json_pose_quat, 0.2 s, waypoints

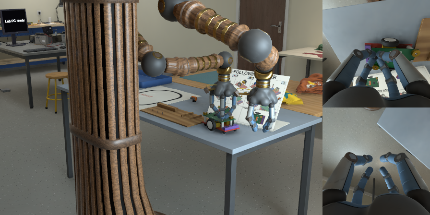R 390 -469 900, 0 0 -100, 99 -17 0, 38, tips 0 -29 179, 29 0 179, 0 29 179, -29 0 179. L 474 -174 870, 0 0 -100, -62 78 0, 9, tips 0 13 179, 15 0 178, 0 -16 179, -14 0 178. Base. Camera -1030 -1512 1467, 61 74 -27, 77 -64 -1
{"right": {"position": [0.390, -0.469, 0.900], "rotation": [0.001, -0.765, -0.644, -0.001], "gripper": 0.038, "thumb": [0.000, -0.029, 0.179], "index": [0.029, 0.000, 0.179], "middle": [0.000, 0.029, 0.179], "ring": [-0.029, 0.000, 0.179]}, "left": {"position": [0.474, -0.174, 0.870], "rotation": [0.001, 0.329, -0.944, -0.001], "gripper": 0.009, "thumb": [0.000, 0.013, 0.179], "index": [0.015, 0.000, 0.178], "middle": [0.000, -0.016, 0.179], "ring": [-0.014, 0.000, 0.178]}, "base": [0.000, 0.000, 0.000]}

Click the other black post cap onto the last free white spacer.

{"right": {"thumb": [0.000, -0.029, 0.178], "middle": [0.000, 0.028, 0.179]}, "left": {"position": [0.474, -0.175, 0.869], "gripper": 0.000, "thumb": [0.000, 0.004, 0.173], "index": [0.002, 0.000, 0.171], "middle": [0.000, -0.001, 0.170], "ring": [-0.002, 0.000, 0.171]}}
